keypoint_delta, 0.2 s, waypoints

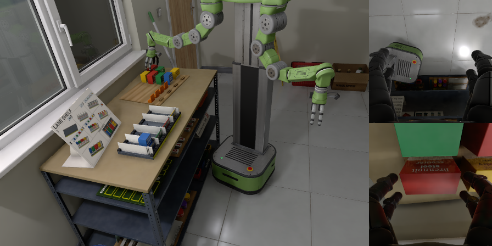R -366 864 2180, -16 98 8, -43 0 -90, 104, tips 18 -60 147, 18 60 147, -18 60 147, -18 -60 147. L 627 867 1246, 0 100 0, -38 0 -93, 126, tips 18 74 147, 18 -74 147, -18 -74 147, -18 74 147. Base. Camera 957, -6 56 83, 99 10 0

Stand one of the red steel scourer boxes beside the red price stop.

R501511499496501493502501507t500505500i500494500m500494500r500506500 L500500500 B500500500
